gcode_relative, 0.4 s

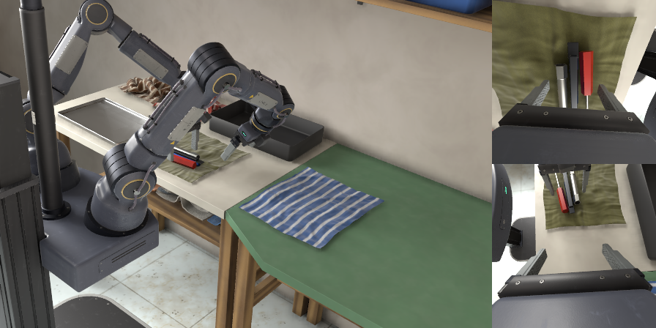R 446 -231 120, 0 54 -84, 100 0 0, 110. L 438 -13 31, 0 0 -100, -100 1 0, 96. Base. Camera -753 -1172 919, 70 53 -49, 63 -77 7

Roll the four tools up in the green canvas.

T2 G91 G1 X-0.3 Y-0.3 Z-6.1 A-0.4 B-0.1 C0.0 S92.7
